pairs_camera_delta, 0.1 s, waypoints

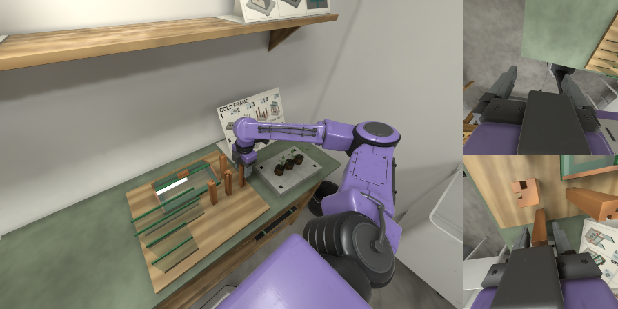R 47 64 694, 0 70 71, -57 -58 57, 48. L -563 259 173, 0 70 72, 80 -43 42, 94. Base. Head -37 46. Camera 685, 0 -70 -72

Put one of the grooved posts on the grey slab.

R: position x=+0 y=+10 z=+9 rotation rx=+0.2 ry=+0.6 rz=+0.0 | L: position x=+0 y=+1 z=+0 | base forward=+0 left=+0 turn_left=-0.1
